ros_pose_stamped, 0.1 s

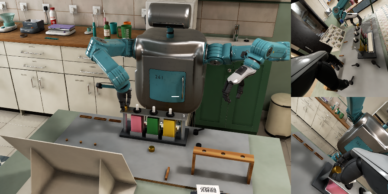R 486 -134 161, 0 -1 -100, -100 3 0, 18, tips 14 30 124, 24 63 126, 6 63 125. L 465 330 254, 0 0 -100, -70 71 0, 43, tips 15 -18 124, 24 -76 125, 6 -76 125. Base. Camera 1622 247 834, -86 -21 -46, -24 97 0
right_pose: {position: {x: 0.4859, y: -0.1344, z: 0.1609}, orientation: {x: 0.697, y: -0.717, z: 0.003, w: 0.006}}
right_gripper: {position: 0.0185}
right_thumb: {thumb_x: 0.0143, thumb_y: 0.0299, thumb_z: 0.1240}
right_index: {index_x: 0.0241, index_y: 0.0634, index_z: 0.1256}
right_middle: {middle_x: 0.0063, middle_y: 0.0634, middle_z: 0.1253}
left_pose: {position: {x: 0.4650, y: 0.3298, z: 0.2536}, orientation: {x: 0.380, y: -0.925, z: 0.002, w: 0.001}}
left_gripper: {position: 0.0431}
left_thumb: {thumb_x: 0.0150, thumb_y: -0.0176, thumb_z: 0.1245}
left_index: {index_x: 0.0240, index_y: -0.0757, index_z: 0.1255}
left_middle: {middle_x: 0.0061, middle_y: -0.0756, middle_z: 0.1252}
base: {forward: 0.0000, left: 0.0000, turn_left: 0.000}

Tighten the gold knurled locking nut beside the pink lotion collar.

right_pose: {position: {x: 0.4858, y: -0.1344, z: 0.1609}, orientation: {x: 0.499, y: -0.867, z: 0.001, w: 0.006}}
right_gripper: {position: 0.0029}
right_thumb: {thumb_x: 0.0176, thumb_y: 0.0473, thumb_z: 0.1184}
right_index: {index_x: 0.0223, index_y: 0.0520, index_z: 0.1227}
right_middle: {middle_x: 0.0061, middle_y: 0.0539, middle_z: 0.1215}
left_pose: {position: {x: 0.4652, y: 0.3293, z: 0.2539}, orientation: {x: 0.380, y: -0.925, z: 0.002, w: 0.000}}
left_gripper: {position: 0.0427}
left_thumb: {thumb_x: 0.0149, thumb_y: -0.0177, thumb_z: 0.1245}
left_index: {index_x: 0.0240, index_y: -0.0761, index_z: 0.1254}
left_middle: {middle_x: 0.0062, middle_y: -0.0755, middle_z: 0.1252}
base: {forward: 0.0000, left: 0.0001, turn_left: 0.000}
